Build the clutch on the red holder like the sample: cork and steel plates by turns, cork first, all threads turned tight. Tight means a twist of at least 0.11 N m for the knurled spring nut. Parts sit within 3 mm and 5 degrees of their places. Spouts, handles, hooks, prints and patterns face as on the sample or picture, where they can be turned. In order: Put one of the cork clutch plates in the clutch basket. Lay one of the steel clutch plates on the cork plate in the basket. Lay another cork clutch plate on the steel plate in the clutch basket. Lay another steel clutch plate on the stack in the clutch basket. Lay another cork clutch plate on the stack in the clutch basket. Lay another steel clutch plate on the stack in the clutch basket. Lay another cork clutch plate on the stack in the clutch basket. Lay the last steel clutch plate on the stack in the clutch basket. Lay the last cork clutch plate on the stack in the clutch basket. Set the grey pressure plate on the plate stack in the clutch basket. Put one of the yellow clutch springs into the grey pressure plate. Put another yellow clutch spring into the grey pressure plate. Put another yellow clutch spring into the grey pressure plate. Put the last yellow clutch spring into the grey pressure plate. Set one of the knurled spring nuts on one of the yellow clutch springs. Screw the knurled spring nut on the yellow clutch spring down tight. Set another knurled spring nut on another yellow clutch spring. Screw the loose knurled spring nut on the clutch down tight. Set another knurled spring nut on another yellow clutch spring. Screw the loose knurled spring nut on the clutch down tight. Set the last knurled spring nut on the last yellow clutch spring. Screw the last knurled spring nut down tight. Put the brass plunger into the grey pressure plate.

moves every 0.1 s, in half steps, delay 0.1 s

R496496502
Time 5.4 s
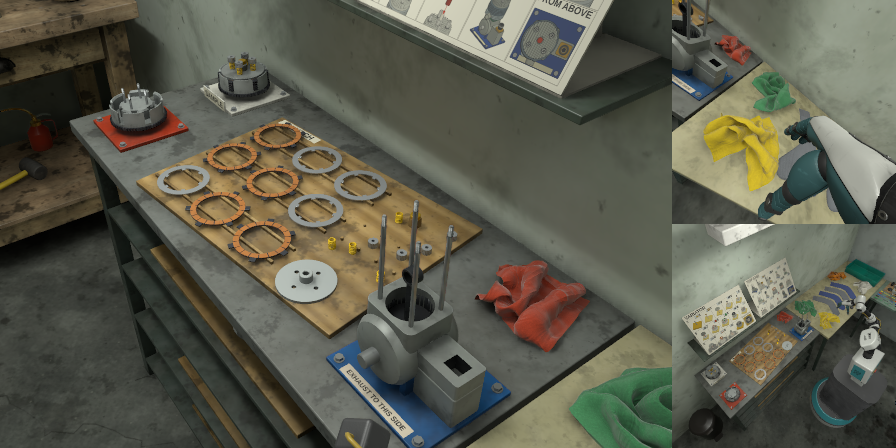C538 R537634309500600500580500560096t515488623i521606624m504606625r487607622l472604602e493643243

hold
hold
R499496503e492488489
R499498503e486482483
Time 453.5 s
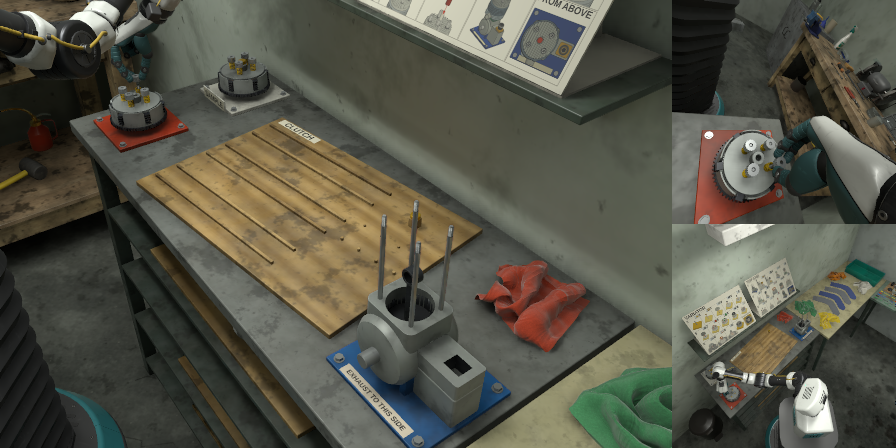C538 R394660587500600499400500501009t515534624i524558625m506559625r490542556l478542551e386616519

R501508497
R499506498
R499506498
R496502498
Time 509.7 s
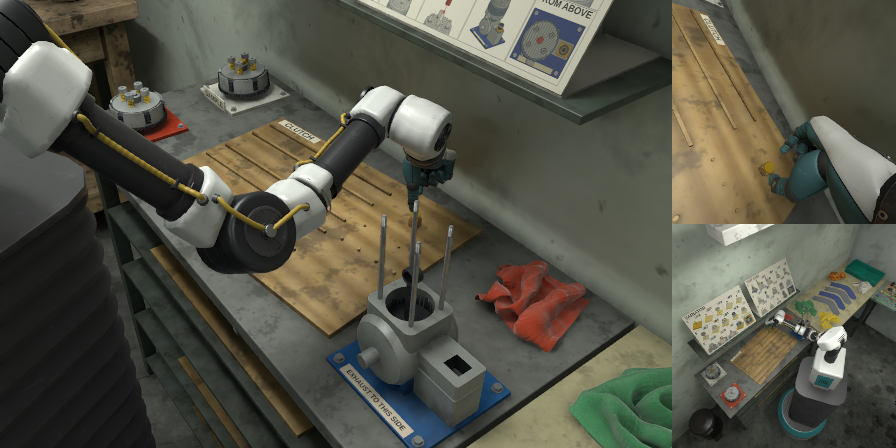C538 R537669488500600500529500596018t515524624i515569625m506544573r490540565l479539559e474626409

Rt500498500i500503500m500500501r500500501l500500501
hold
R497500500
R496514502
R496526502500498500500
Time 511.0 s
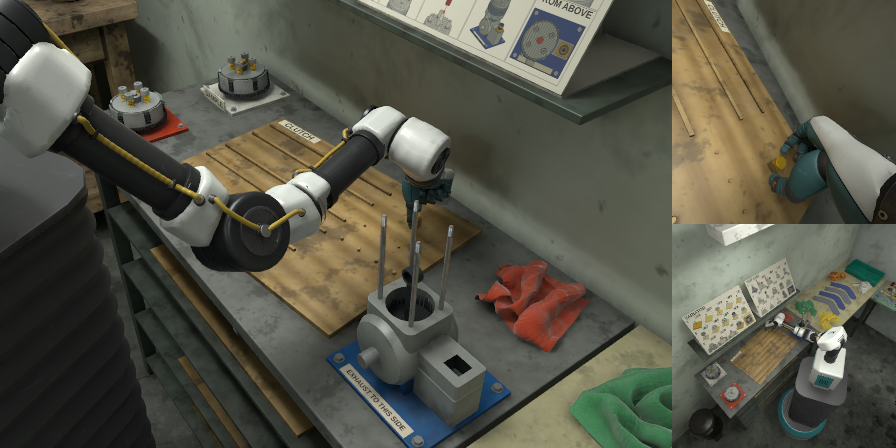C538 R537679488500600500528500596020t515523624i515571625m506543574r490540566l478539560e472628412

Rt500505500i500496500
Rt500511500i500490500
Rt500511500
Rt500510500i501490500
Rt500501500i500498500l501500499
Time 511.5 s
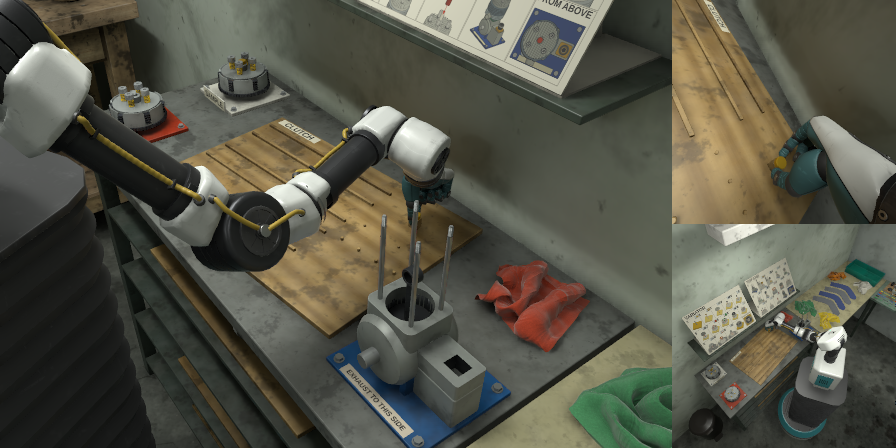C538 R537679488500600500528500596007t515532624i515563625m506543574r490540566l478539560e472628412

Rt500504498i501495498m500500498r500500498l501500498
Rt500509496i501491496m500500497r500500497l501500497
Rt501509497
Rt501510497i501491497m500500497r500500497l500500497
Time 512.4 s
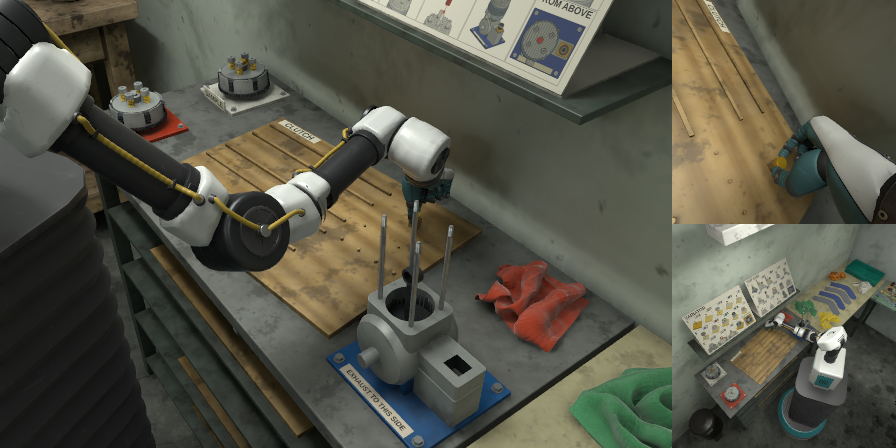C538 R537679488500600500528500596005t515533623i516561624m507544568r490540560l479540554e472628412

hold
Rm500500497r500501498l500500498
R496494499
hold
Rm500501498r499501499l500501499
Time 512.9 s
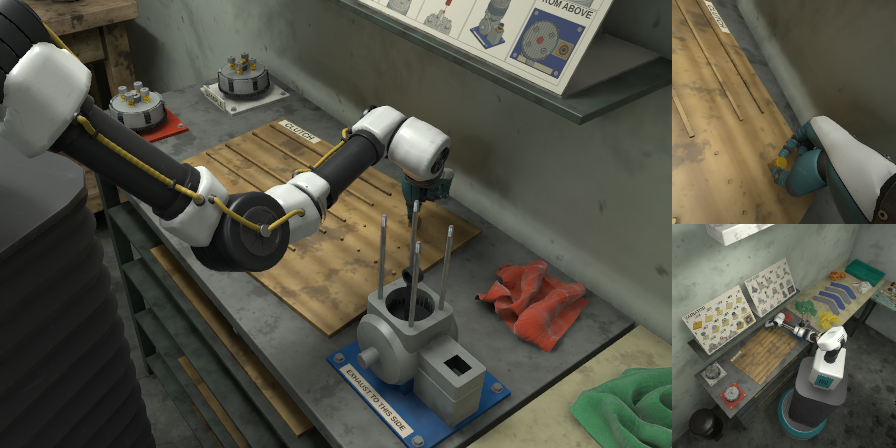C538 R537678488500600500528500596005t515533623i516561624m507544564r490541557l479541552e472628412

hold
hold
R497472500r500501499
R493444500500502500500
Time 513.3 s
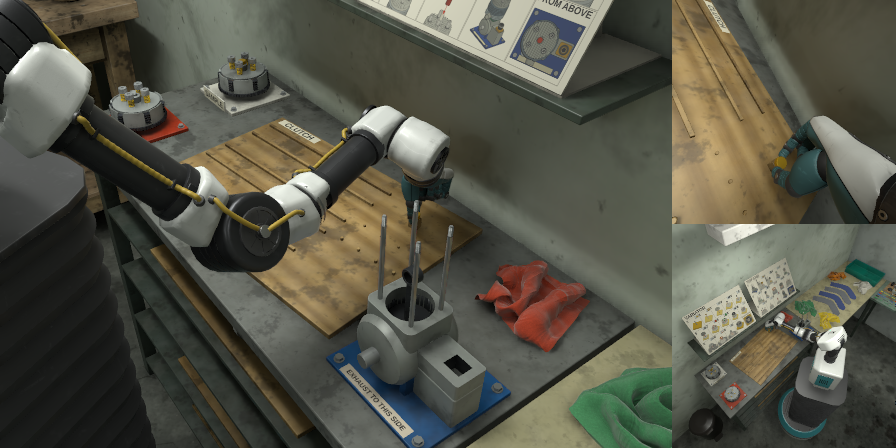C538 R537678488500600500528500596005t515533623i516561624m507545562r490542556l478542551e472628411

R476422500500506500500
R455414498500508500500
R440414499500512500500
R431424500500514500500
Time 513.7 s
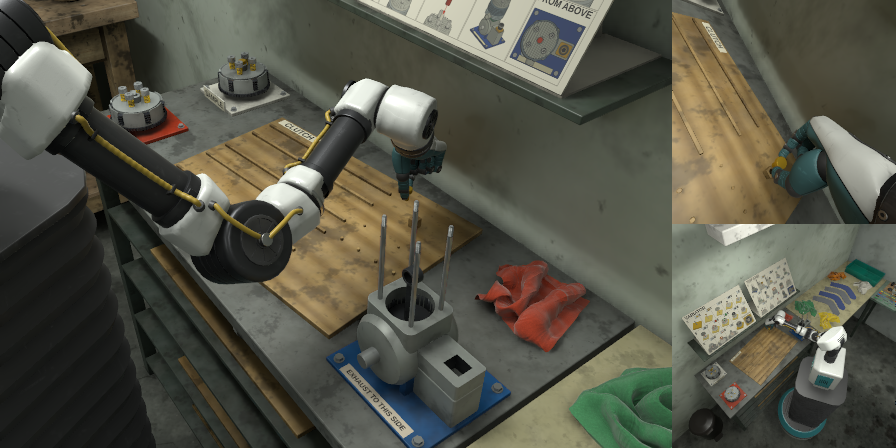C538 R531663488500600500532500595005t515533623i516561624m507545562r490543556l478542551e473628406

R427452502500516500500
R430480502500514500500
R446496501499512502500
R466496500499508502500
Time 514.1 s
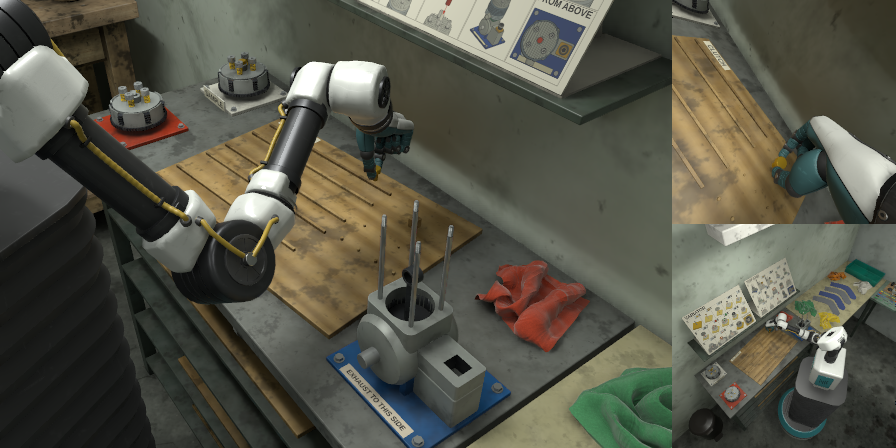C538 R516655488500600500543500590005t515533623i516561624m507545562r490543556l478542551e467633402

R483496500
hold
R497498500
hold
hold
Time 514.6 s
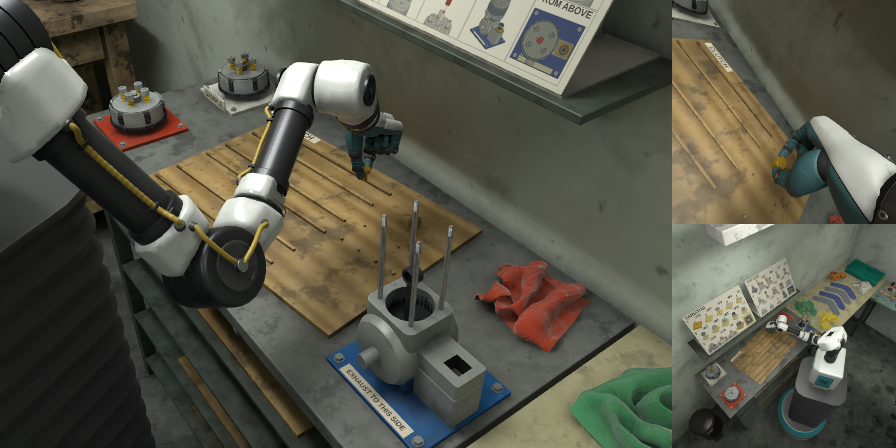C538 R514655488500600500545500590005t515533623i516561624m507545562r490543556l478542551e465634402

hold
R497498500
R498498503
hold
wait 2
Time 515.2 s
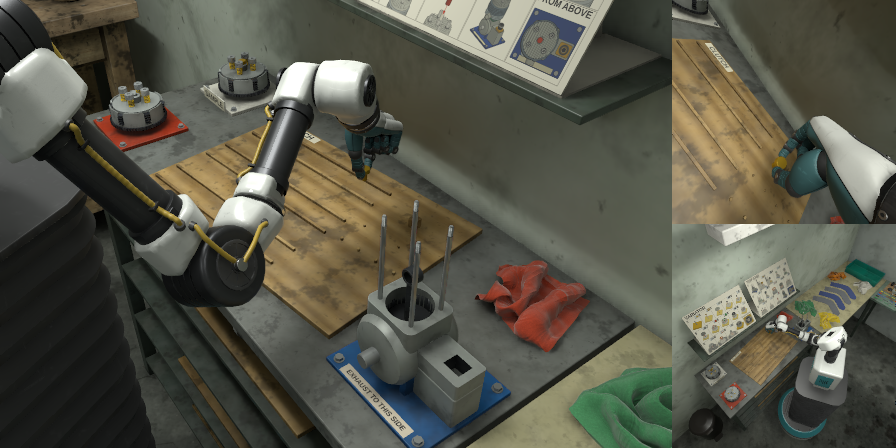C538 R514655489500600500544500590005t515533623i516561624m507545562r490543556l478542551e465634403

B500501502
B500503510
B499505521
B498508532
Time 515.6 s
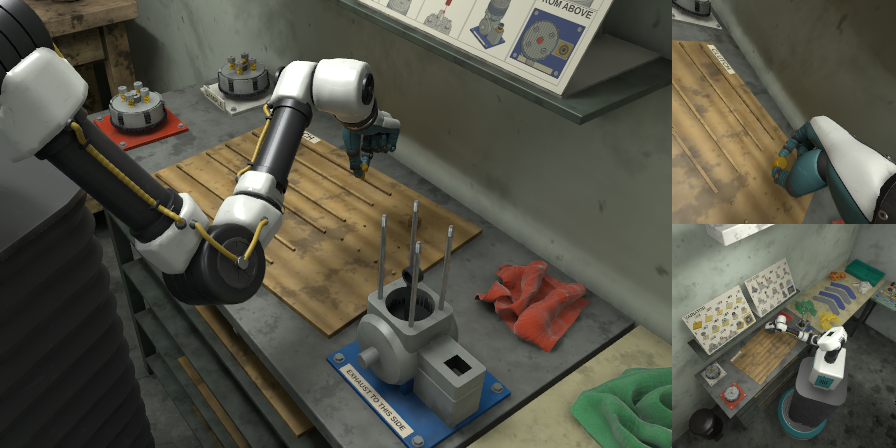C538 R512655491500600500543500590005t515533623i516561624m507545562r490543556l478542551e465634404

B497511542
R496496499 B497513552
B496515560
B496517568
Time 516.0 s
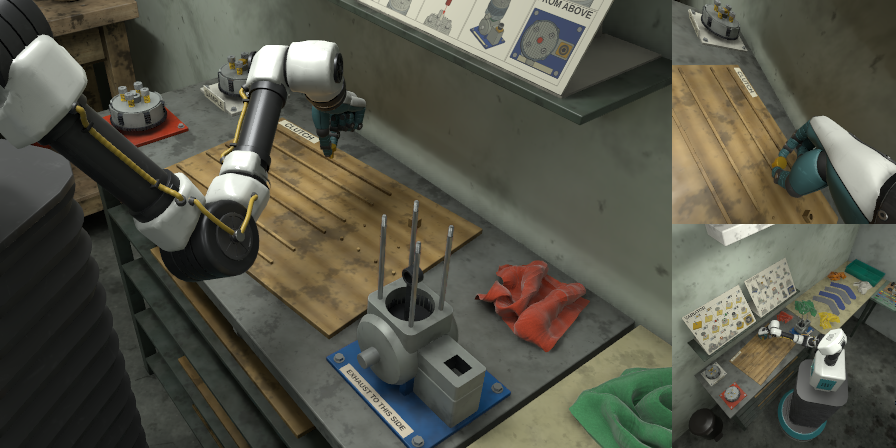C538 R494655512500600500528500596005t515533623i516561624m507545562r490543556l478542551e460634419

B495518574
B495519579
B495520582
B495521583
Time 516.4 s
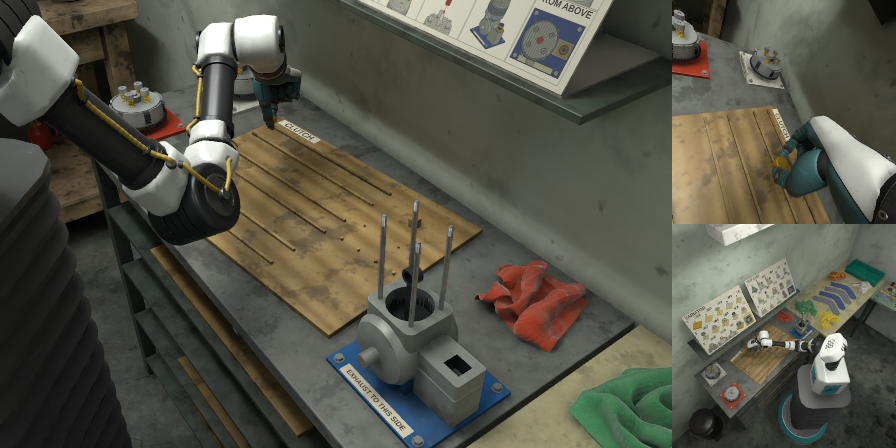C538 R468655534500600500510500600005t515533623i516561624m507545562r490543556l478542551e454634434

B494521584
B495520581
B495519578
B495518574
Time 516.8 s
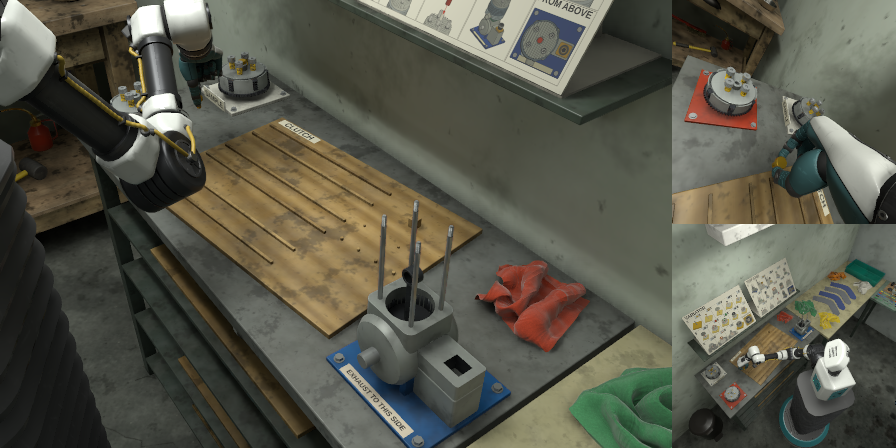C538 R429655554500600500486500599005t515533623i516561624m507545562r490543556l478542551e439634454

B495517568
B497515560
B497513551
B498510542
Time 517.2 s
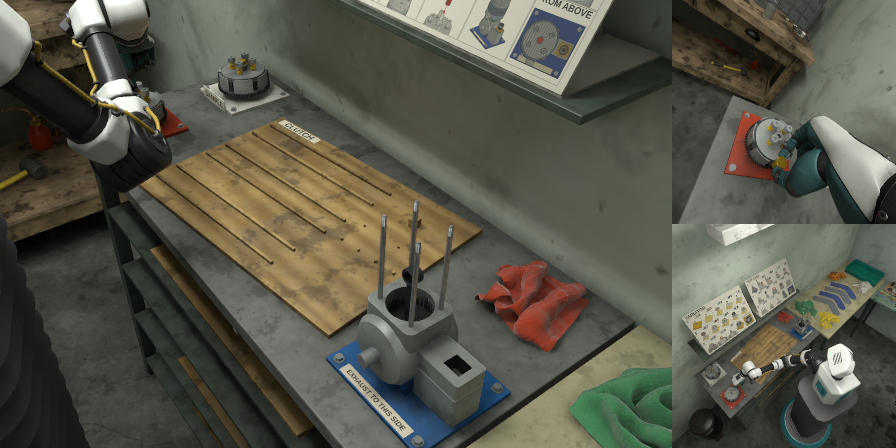C538 R393655563500600500466500594005t515533623i516561624m507545562r490543556l478542551e422634469

B498508531
B499505520
B499502509
hold
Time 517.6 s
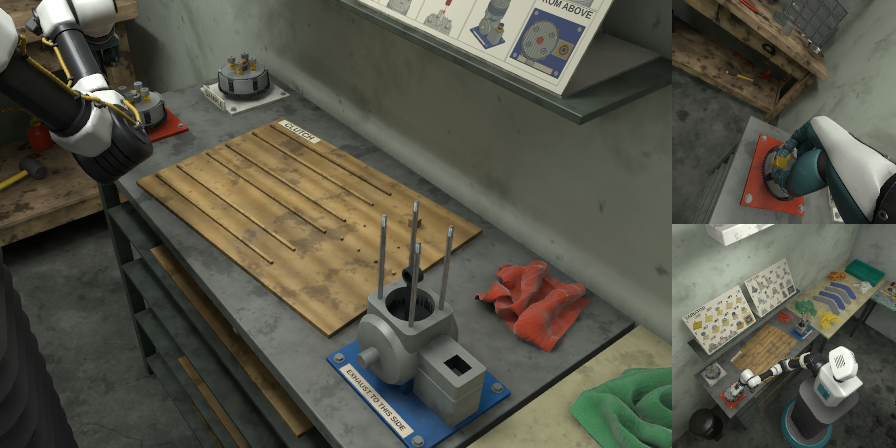C538 R381655565500600500460500592005t515533623i516561624m507545562r490543556l478542551e416634472

hold
hold
hold
hold
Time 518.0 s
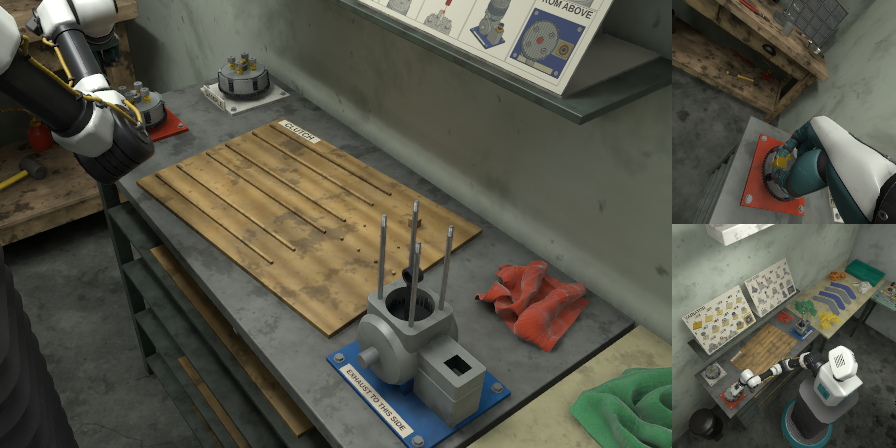C538 R382655565500600500460500592005t515533623i516561624m507545562r490543556l478542551e416634472

R509496515500494500500
R525496534500486500500
R542496555500478500500
R547498565500474500500
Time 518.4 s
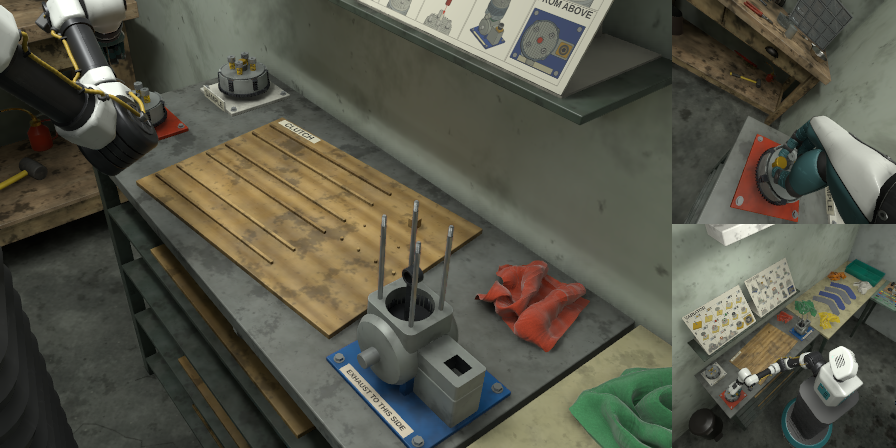C538 R386655571500600499452501588005t515533623i516561624m507545562r490543556l478542551e419630477

R543506559502476500500
R527516540502484500500
R514522519502492500500
R502518504
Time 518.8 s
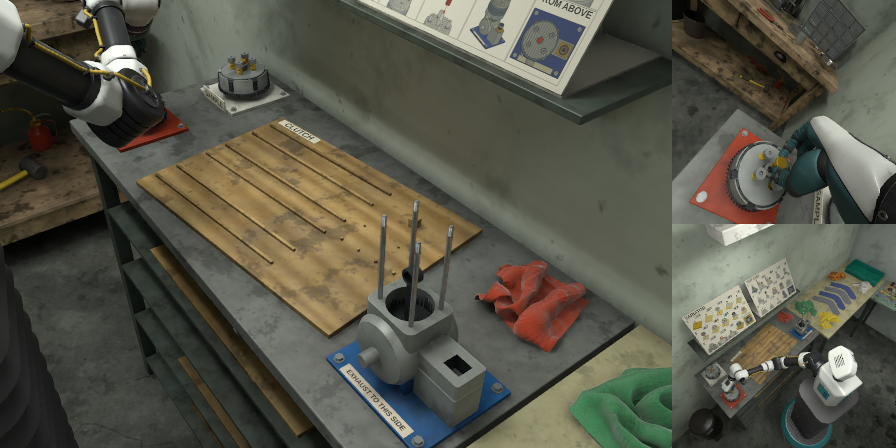C538 R393658581500600500441500581005t515533623i516561624m507545562r490543556l478542551e419625484

R498510496
R498502496
hold
hold
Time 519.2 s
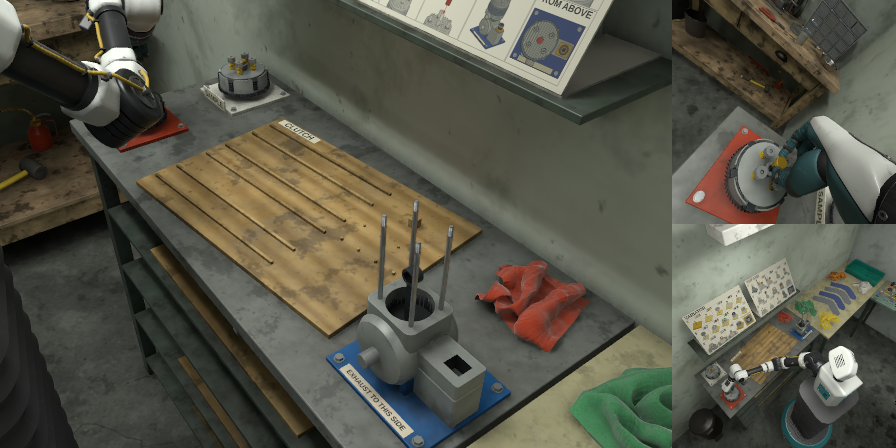C538 R393661581500600500441500581005t515533623i516561624m507545562r490543556l478542551e418625484

hold
hold
R500496496
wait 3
R502500496
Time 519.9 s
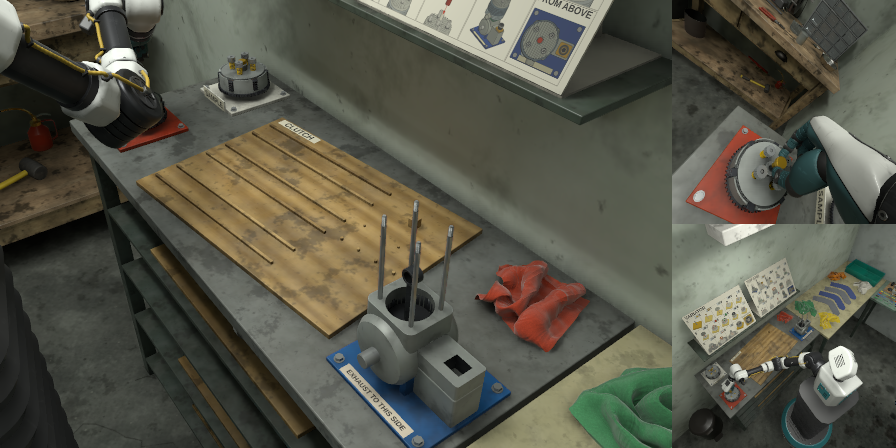C538 R393661581500600500441500581005t515533623i516561624m507545562r490543556l478542551e418625484

R502504496
R502508496
R500508496
R498510496
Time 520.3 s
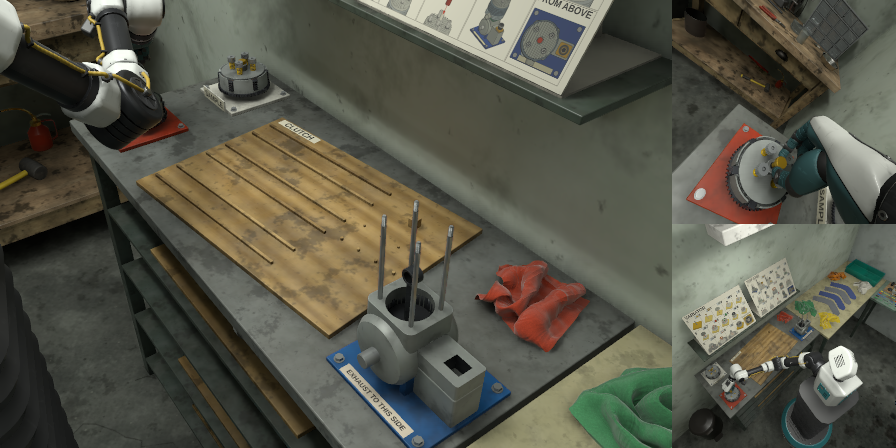C538 R394662580500600500441500581005t515533623i516561624m507545562r490543556l478542551e418625484

R498512498
R498512498
R500508498
hold
